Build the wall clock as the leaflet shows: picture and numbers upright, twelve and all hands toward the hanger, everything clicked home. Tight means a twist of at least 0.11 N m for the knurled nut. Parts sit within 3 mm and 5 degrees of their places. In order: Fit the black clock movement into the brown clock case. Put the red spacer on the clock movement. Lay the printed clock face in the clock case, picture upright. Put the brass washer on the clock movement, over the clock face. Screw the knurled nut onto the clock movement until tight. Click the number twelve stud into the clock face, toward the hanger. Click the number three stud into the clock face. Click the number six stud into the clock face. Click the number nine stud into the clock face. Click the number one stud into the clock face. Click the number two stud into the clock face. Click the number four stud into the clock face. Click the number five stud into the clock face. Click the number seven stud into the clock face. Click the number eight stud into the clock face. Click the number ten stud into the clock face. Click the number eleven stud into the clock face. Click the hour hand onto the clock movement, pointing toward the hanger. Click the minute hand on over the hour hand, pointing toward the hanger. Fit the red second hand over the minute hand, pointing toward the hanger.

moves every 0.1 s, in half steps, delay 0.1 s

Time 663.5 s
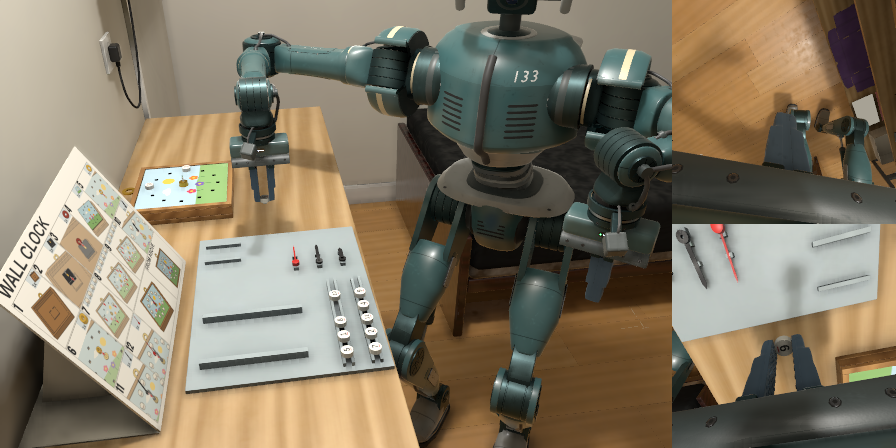C531 R457651525500600501401500485018e453599596 L588639425501600501416500555000e660594441

R416502616e561552584
R416504616e559546569
R417506614e553526555
R420510612e547508547
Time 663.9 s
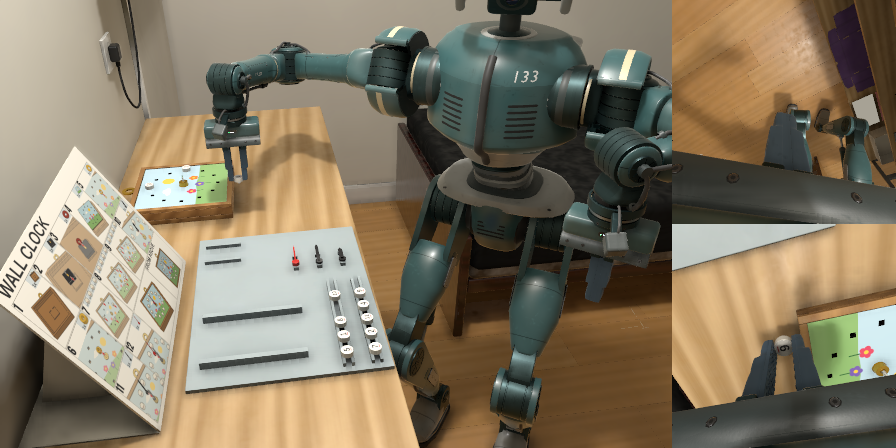C531 R438651551500600501401500485018e469611617 L588639425501600501416500555000e660594441

R430518598e538504536
R440528581e526508522
R459534552
R478534526
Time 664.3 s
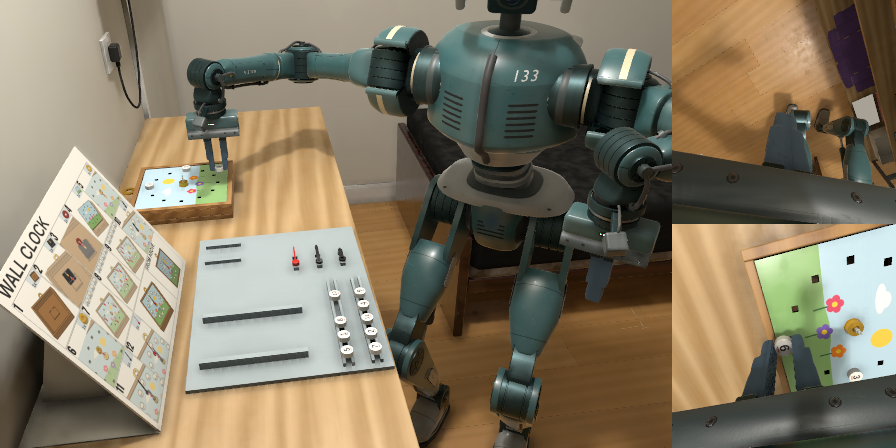C531 R426656568500600501401501486018e475612623 L588639425501600501416500555000e660594441

R492522509
hold
hold
hold
R501508499500502500500
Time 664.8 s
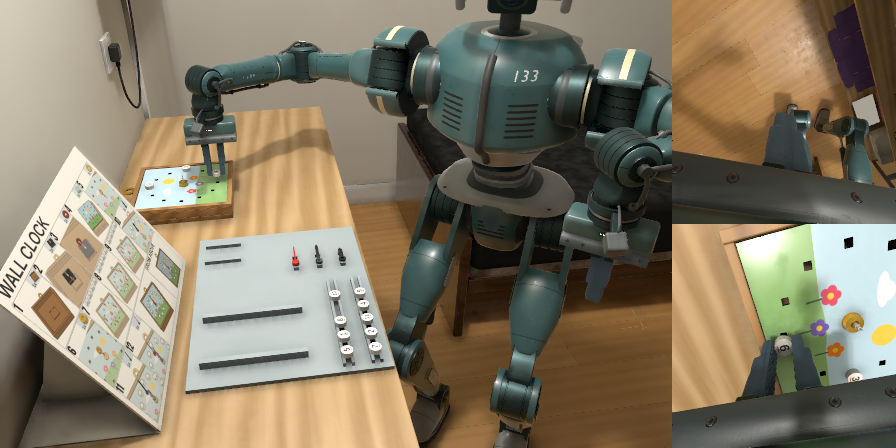C531 R425659569500600502401500485018e475612623 L588639425501600501416500555000e660594441

R500516497499502501500
R499516499
R500512500
R500510500
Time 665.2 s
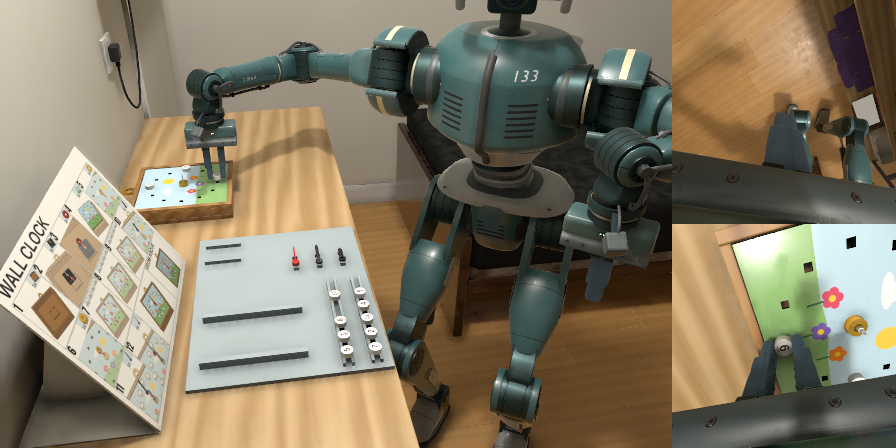C531 R425662569499600501401499486018e476612623 L588639425501600501416500555000e660594441

R500508500
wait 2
R500502500
R499500501
hold
